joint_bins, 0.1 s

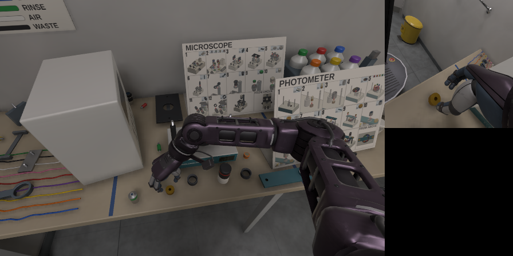R joints 66 37 -83 111 92 -59 -40, 376 3 58, 0 0 -100, -28 96 0, 37, tips 13 15 105, 20 64 105, 6 64 105, -8 33 56, -18 33 50. Torso joints 645. Base. Head -12 48. Camera 128 -18 564, 65 -14 -74, -21 -98 0

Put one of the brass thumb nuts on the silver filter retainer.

124 127 127 125 127 130 123 116 128 128 128 128 128 128 128 128 128 128 128 128 128 128 128 128 128 128 128 128 128
